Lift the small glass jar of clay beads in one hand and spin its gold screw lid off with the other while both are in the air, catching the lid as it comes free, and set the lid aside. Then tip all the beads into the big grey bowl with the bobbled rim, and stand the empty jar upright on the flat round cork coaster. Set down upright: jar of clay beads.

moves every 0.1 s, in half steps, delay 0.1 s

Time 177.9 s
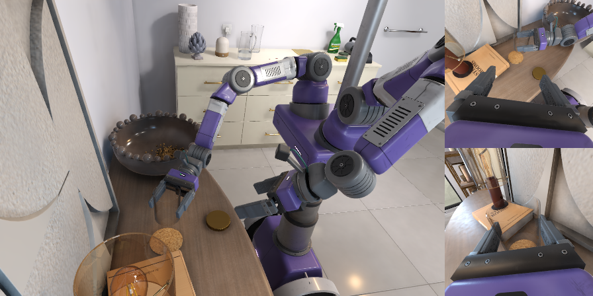C534 R468651384464517408407499537078e520588483 L522615362431564533549509587094e611527371

R503508497
hold
hold
R499508496
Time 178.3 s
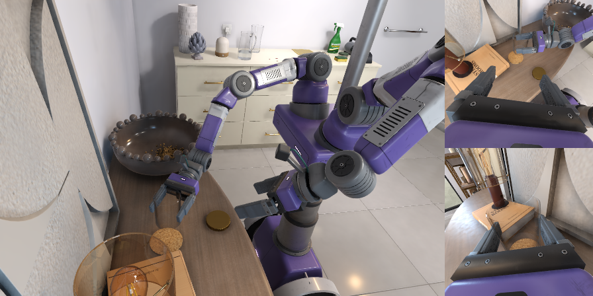C534 R468653383464517408407500537078e521592482 L522615362431564533549509587094e611527371

R497516489
R496532480
R493546477502500501500
R494554481
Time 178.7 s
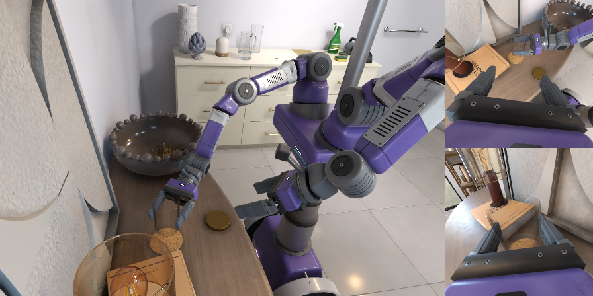C534 R468658380464517408407500536078e523597479 L522615362431564533549509587094e611527371

R494552487
R497540495501500498500
R501524498
R500510500500500500500
